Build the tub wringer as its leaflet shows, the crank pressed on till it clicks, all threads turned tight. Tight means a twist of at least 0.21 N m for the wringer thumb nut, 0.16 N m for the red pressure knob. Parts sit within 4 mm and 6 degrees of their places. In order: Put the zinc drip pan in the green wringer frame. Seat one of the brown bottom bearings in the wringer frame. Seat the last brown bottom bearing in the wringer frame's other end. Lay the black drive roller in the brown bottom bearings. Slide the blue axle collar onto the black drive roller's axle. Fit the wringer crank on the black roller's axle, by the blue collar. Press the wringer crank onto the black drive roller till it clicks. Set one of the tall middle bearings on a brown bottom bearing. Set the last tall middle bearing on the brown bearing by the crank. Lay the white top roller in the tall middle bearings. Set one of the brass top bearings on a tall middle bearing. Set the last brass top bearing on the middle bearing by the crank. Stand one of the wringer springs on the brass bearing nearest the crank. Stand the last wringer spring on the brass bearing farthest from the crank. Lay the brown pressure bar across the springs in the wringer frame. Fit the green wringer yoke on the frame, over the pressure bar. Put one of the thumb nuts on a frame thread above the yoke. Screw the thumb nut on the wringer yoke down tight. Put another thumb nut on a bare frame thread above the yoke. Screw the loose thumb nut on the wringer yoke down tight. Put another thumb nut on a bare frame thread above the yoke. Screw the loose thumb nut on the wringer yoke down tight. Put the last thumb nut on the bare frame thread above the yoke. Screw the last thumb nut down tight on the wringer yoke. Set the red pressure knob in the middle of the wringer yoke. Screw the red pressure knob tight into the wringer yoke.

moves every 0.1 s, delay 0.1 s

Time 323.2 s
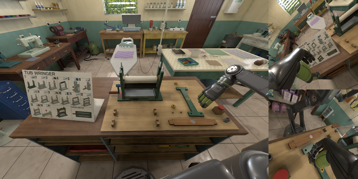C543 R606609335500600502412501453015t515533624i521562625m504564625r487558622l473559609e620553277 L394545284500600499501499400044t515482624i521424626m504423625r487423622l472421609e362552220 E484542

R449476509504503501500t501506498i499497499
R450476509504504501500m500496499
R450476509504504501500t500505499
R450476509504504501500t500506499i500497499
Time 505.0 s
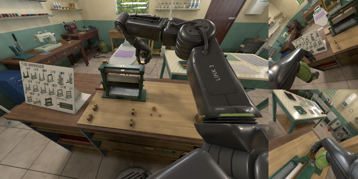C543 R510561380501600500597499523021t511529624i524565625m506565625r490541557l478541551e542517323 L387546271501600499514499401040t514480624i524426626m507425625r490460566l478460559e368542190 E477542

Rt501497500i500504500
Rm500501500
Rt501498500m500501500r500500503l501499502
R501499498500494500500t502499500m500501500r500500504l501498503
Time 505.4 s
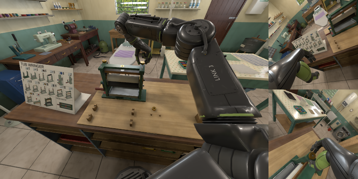C543 R510561380501600499597499523029t512525624i524570625m506568625r490541557l478540552e541517323 L387546270501600499514499401040t514480624i524426626m507425625r490460566l478460559e368542190 E477542

R502499499500473500500r500499504l501499505e525491496
R503499499500452500500m500501500r500498503
R503499498500443501500r500500502l500500502
R502499498500441501500r500500502l500500502e556503490
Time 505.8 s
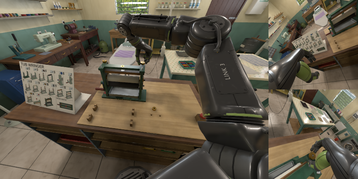C543 R510561380501600499582499557030t514524624i524570625m506569625r490539562l479539557e552514321 L388546270501600499514499401040t514480624i524426626m507425625r490460566l478460559e368542190 E477542

R502498498500441501500
R502498499500442500500r500500502l500500502
R502499500500443500500e542522492
R502500500500445501500
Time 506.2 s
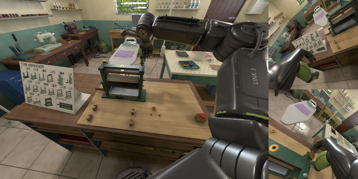C543 R510561380501600499509501600030t514524624i524570625m506569625r490539564l479539559e574519317 L387546270501600499514499401040t514480624i524426626m507425625r490460566l478460559e367542190 E477542

R502499500500449501500r500501501
R502498501500452501500
R501499501500452501500t501504500i500495500m500496500
R501499501500450501500e489527515
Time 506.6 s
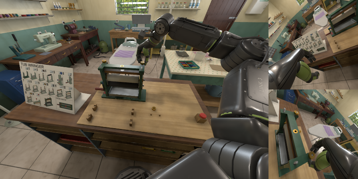C543 R510561380502600499437502577030t514524624i524570625m506570625r491540566l479539560e584528316 L387546271501600499514499401040t514480624i524426626m507425625r490460566l478460559e367542190 E477542

R501499500500454501500i500495500m500496500e479529520
R501501499500472501500t500503500i500499500m500496500e483521515
R501500499500495500500t500499500m500501500
R502499498500522499500t501511497i499493498m500496498r500500499l500500499
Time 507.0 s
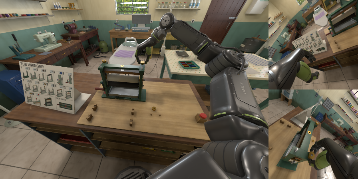C543 R510561380500600499404500527023t515528624i524566626m506565625r491540566l479539560e578538322 L387546271501600499514499401040t514480624i524426626m507425625r490460566l478460559e367542190 E477542

R502499498500542499500t502522493i498487496m500491496r500500497l501500497
R501499497500550500500t503526490i498485495m499488495
R500499498500551501500t504523491r499500497l501501497
R499499499500552500500t505522492i497484495r499500497l501500497
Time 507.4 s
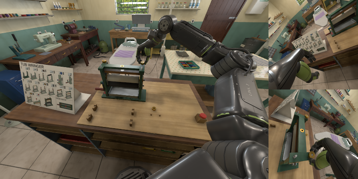C543 R510561380501600499429502570018t513532623i524566625m506564624r491540564l479539557e583537319 L387546270501600499514499401040t514480624i524426626m507425625r490460566l478460559e367542190 E477542

R499499499500555499500t505520493i497485495m500489496l500500498
R499499499500557499500t505518494i498486496m500491497r500500497l500500498e468478509
R499499500501559499500t504517494i498488496m500493497l500500498e460475509
R499499500501560499500t504516495i498489497m500494498r500501497l500501498
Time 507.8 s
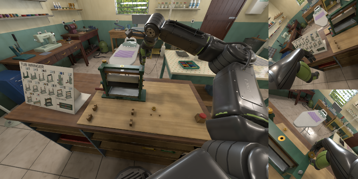C543 R510561380500600498500502600017t514531623i524565625m505563624r490540560l479539554e576530321 L387546271501600499514499401040t514480624i524426626m507425625r490460566l478460559e367542190 E477542

R499500500500560499500t504515495i498490497l500501498e445477507
R499501500499560499500t504515496i499491498m500495499r500501498e439469499
R500500501500559499500t505514496r500501498l500501499e434471494
R500499501500549499500l500501499
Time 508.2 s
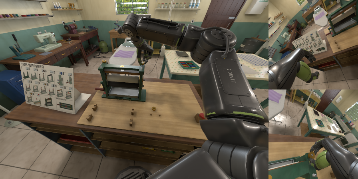C543 R510561380500600499578501563018t513530623i524564625m505563624r490541557l478540552e555520324 L387546271501600499514499401040t514480624i524426626m507425625r490460566l478460559e367542190 E477542

R500499501500526499500t505513496i498492497m501496498r500501499l500501499e469499499
R501500501500507500500t505512497i498492498r500502499
Rt505511497
Rt506513497m500495498
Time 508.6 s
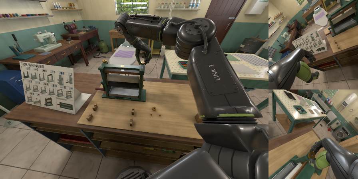C543 R510561380501600499597499524019t513530623i524564625m506563625r490542556l478542551e541516323 L387546271501600499514499401040t514480624i524426626m507425625r490460566l478460559e368542190 E477542

R500500501500500500500t503508498i499496498m500497499
Rt500501500i500500499m500499500r500499500
Rt500498500i500502500m500502500
Rt500496500i500504500m500504500
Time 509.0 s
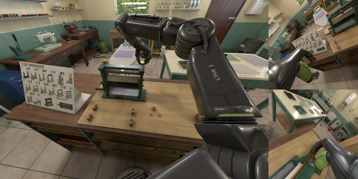C543 R510561380501600499597499523020t513530624i524565625m506564625r490543556l478542551e541516323 L387546271501600499514499401040t514480624i524426626m507425625r490460566l478460559e367542190 E477542

R500499500
Rm500502500
hold
hold
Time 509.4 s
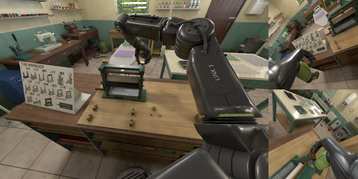C543 R509561380501600499597499523027t513526624i524569625m506568625r490542556l478542551e541516322 L387546270501600499514499401040t514480624i524426626m507425625r490460566l478460559e368542190 E477542

R502499499500489500500
R502500499500466500500
R503499499500448501500e551492493
R503498498500442501500
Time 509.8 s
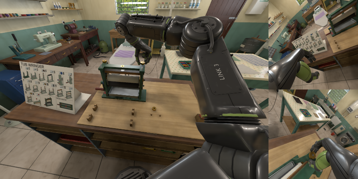C543 R510561380501600499590499544028t513526624i524569625m506569625r490542556l478542551e547515322 L388546270501600499514499401040t514480624i524426626m507425625r490460566l478460559e368542190 E477542

R502498498500441500500t501499500i500501500r500499502l500499501e556505490
R502499498500441500500m500501500r500497503l500499504
R501499499500442501500t502498500r500499506l501498506
R502499500500444501500t501499501r500499504e539522493
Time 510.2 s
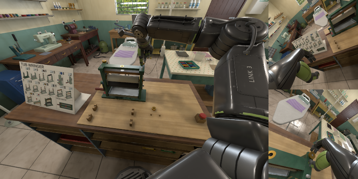C543 R510561380501600499523501597029t513525624i524570625m506568625r490541557l478541552e571517318 L387546270501600499514499401040t514480624i524426626m507425625r490460566l478460559e367542190 E477542

R502499500500447501500r500499503l501499504
R503499500500449501500m500501500r500500502l500500502
R502499501500452501500t501502500i500498500m500499500r500500504l500500503
R502499501500452501500t501505500i500496500m500496500e497522510
